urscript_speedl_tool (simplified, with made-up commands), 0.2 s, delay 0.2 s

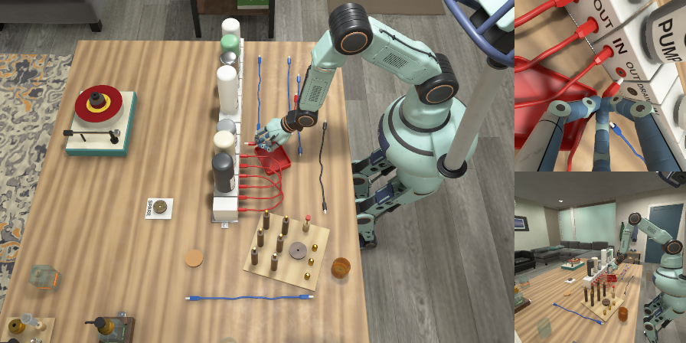R 4 1406 931, -60 80 5, -32 -30 90, 0, tips 0 -6 145, 4 4 142, -7 7 146. Base. Camera 1469, 0 87 50, 100 0 0

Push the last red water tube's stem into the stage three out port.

speedl(in_tool([-0.005, -0.003, 0.007, 0.00, 0.00, 0.00]), a=5)
rq_move(255)
set_thumb([0.000, 0.000, 0.000])
set_index([0.000, 0.000, 0.000])
set_middle([0.000, 0.000, 0.000])
set_base([0.000, 0.000, 0.00])
